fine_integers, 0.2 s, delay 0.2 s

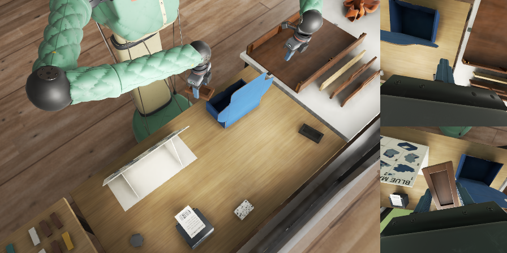R 554 -27 360, 1 0 -100, -45 89 -1, 57. L 619 418 313, -14 -14 -98, -4 99 -14, 0. Base. Camera 1162 -441 1333, -43 25 -87, 57 82 -5
55420,-2667,35993,-7287,30492,-71,5731,61945,41771,31325,497,-29952,2116,0,0,0,0

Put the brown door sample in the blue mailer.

54259,5991,32315,-4982,31043,-56,3795,62117,42093,31160,495,-29936,2146,5,1,4,-1
